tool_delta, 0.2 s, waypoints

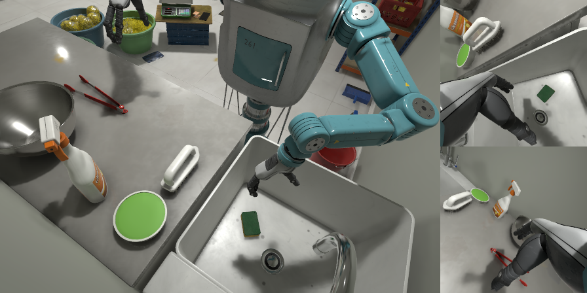R -231 370 669, 0 100 0, -53 0 -85, 96, tips 15 -12 123, 21 106 124, 4 106 125. L 192 602 303, 39 91 -15, 92 -39 3, 96, tips 16 12 123, 21 -106 124, 4 -106 125. Camera 1531, 5 81 59, 100 -6 0

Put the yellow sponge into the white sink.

done
